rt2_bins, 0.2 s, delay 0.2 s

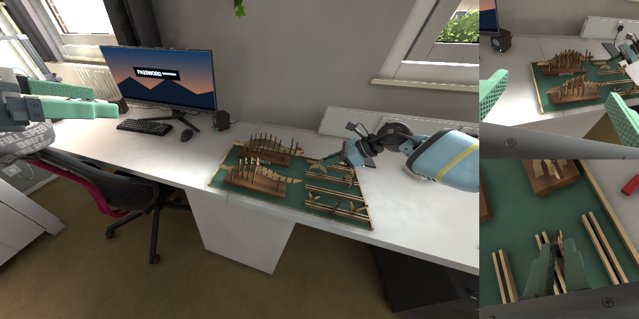R 669 -368 776, 38 55 -74, 83 -56 0, 12. L 519 210 1083, 66 -66 -37, -71 -70 0, 110. Base. Camera 239 -7 1181, 76 -6 -65, -8 -100 0

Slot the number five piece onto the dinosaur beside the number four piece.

0 128 128 134 128 128 128 255 128 128 128 128 128 128 0 128 128 128
